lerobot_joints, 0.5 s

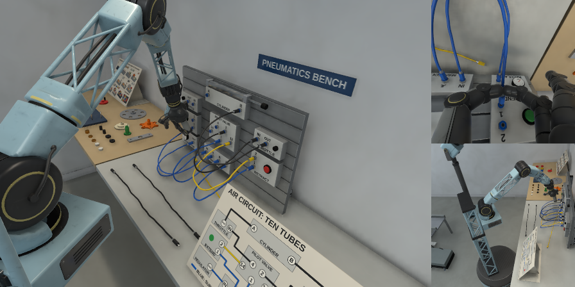R joints 8 50 17 90 -41 25 -25, 898 31 161, 36 -5 -93, 46 88 13, 0, tips 0 -11 160, 30 95 176, 0 8 162, -30 95 177. Torso joints 602. Base. Camera -202 -471 769, 84 25 -49, 31 -95 5
{"j1.pos": 8.2, "j2.pos": 50.2, "j3.pos": 17.2, "j4.pos": 90.1, "j5.pos": -40.9, "j6.pos": 24.9, "j7.pos": -25.4, "grip.pos": 0, "thumb_x.pos": 0.0, "thumb_y.pos": -11.4, "thumb_z.pos": 159.7, "index_x.pos": 30.3, "index_y.pos": 94.6, "index_z.pos": 176.3, "middle_x.pos": 0.0, "middle_y.pos": 8.2, "middle_z.pos": 161.9, "ring_x.pos": -30.3, "ring_y.pos": 94.6, "ring_z.pos": 176.7, "t1.pos": 601.9, "forward.pos": 0.0, "left.pos": 0.0, "turn_left.pos": 0.0}

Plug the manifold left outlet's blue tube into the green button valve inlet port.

{"j1.pos": 9.0, "j2.pos": 51.5, "j3.pos": 18.0, "j4.pos": 88.2, "j5.pos": -41.3, "j6.pos": 25.7, "j7.pos": -26.1, "grip.pos": 0, "thumb_x.pos": 0.0, "thumb_y.pos": 7.3, "thumb_z.pos": 145.7, "index_x.pos": 30.3, "index_y.pos": 95.5, "index_z.pos": 176.1, "middle_x.pos": 0.0, "middle_y.pos": -20.2, "middle_z.pos": 140.2, "ring_x.pos": -30.3, "ring_y.pos": 95.2, "ring_z.pos": 176.2, "t1.pos": 602.4, "forward.pos": 0.1, "left.pos": 0.0, "turn_left.pos": 0.0}
